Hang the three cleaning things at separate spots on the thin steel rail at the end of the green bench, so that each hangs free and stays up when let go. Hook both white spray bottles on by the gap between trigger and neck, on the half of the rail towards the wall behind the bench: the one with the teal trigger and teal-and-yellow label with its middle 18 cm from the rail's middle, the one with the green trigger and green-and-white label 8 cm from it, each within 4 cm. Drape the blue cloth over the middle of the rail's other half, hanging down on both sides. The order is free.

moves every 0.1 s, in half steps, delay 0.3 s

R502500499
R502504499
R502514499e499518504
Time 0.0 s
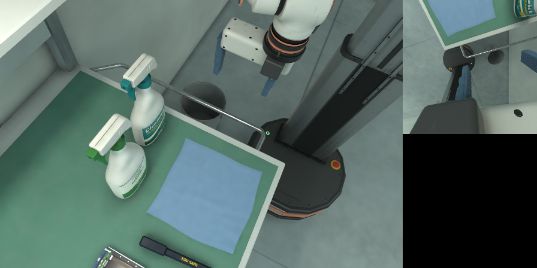C563 R540624335500600500410500544096e538538393

R502522501e499530504
R502518501e499526504
hold
R502500499
hold
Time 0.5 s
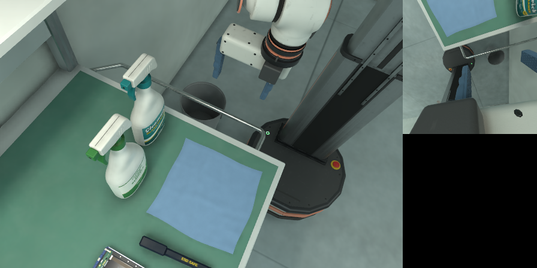C563 R540627335500600500410500544096e538541393

hold
hold
R504496499504510495500
R509492498508522488500
R512486495513536477500
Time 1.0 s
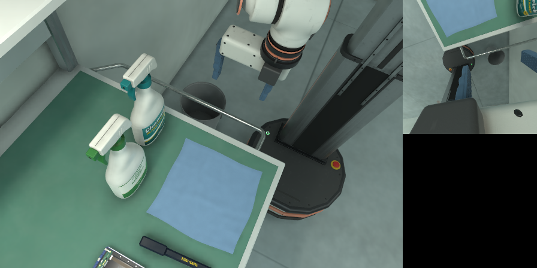C563 R540628335500600500410500544096e538542393

R515480492519546468500
R518476488521552462500
R518476487522556460500
R517474484522558458500
R518474480521558456500
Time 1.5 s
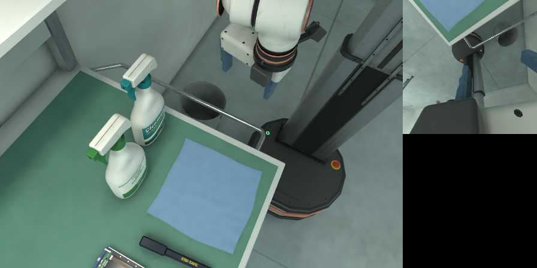C563 R542624334521597509429509570096e539540388

R517472476521556456500
R516472473521556456500
R512472472521556456500
R508472471521556456500
R504474470521556456500
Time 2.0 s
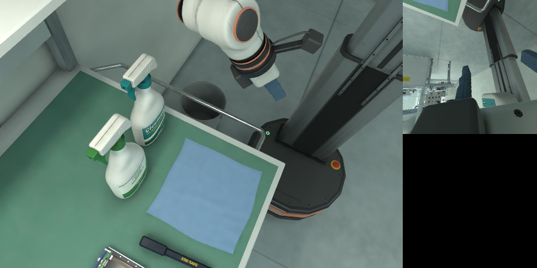C563 R546617329562578504482510598096e537543382

R501474467521556454500
R497474466519556454500
R493474465519556454500
R490476464519556454500
R485478465519556455500
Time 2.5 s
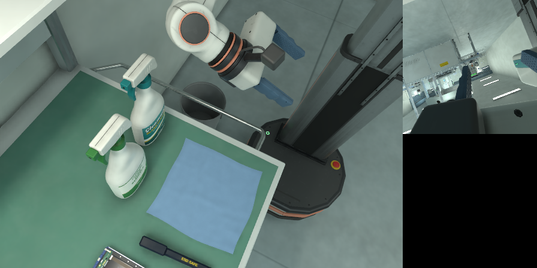C563 R547609320584548476534485593096e534550382

R479480463519556455500
R475482464518556453500
R469486462518556453500
R463488462519556454500
R460490464519556454500
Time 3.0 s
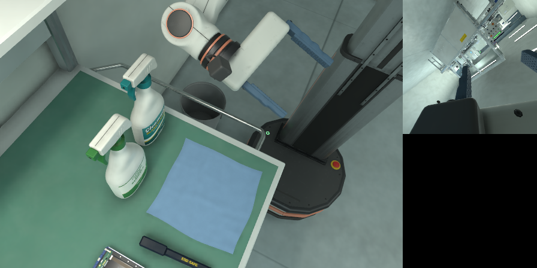C563 R541603309576520438562448559096e533557390

R458494465518556453500
R455496467518556453500
R455498467518556453500
R452502470518556453500
R451504474518556453500
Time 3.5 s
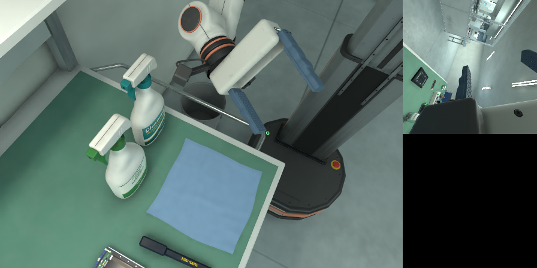C563 R530601299541508409549414515096e534567404

R452504480517556455500
R452504486517556455500
R452504495518556453500
R455506504518554453500
R458504515518554453500
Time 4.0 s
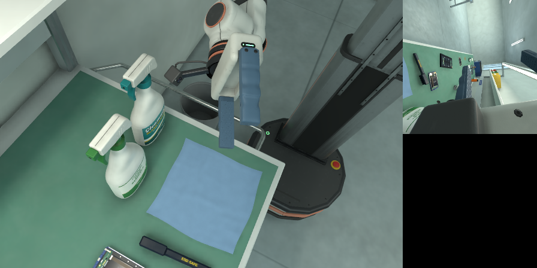C563 R515602293495518402504402482096e539586411

R462502525519554454500
R465502536520554452500
R468502547520554452500
R471502558521554454500
R475502566522554452500
